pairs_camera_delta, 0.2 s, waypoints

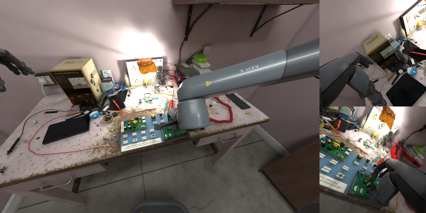R 58 92 477, 0 72 69, -8 -69 72, 0, tips 17 34 108, 25 56 109, 6 44 64, -14 42 57. L -500 -96 368, 0 73 68, 21 66 -72, 96, tips 17 13 122, 29 -106 123, 6 -107 125, -18 -107 121. Base. Head 0 43. Camera 465, 0 -73 -68

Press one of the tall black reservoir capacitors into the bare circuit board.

R: position x=-3 y=+15 z=-2 rotation rx=-0.3 ry=+0.0 rz=-0.1 grip=-1 thumb thumb_x=+1 thumb_y=+7 thumb_z=-3 index index_x=+0 index_y=-6 index_z=-3 middle middle_x=+0 middle_y=+0 middle_z=+0 ring ring_x=+0 ring_y=+0 ring_z=+0 | L: position x=+0 y=+0 z=+1 | base forward=+0 left=+0 turn_left=+0.0
